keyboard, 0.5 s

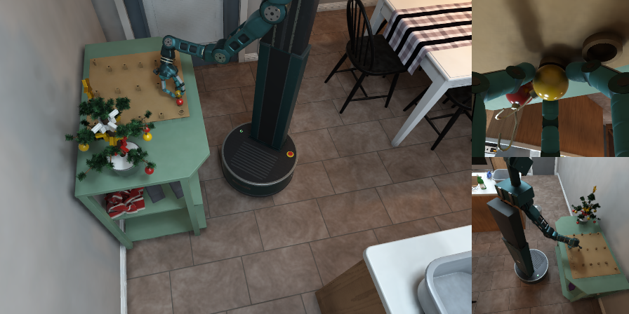R -272 1190 1136, 33 87 -36, 84 -9 54, 36, tips 0 -26 153, 23 13 153, -23 13 153. Base. Camera 2048, 2 85 53, 100 -2 0

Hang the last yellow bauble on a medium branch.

> r1 x18 thumb 0 8 -4 index -10 -6 -6 middle 10 -5 -5
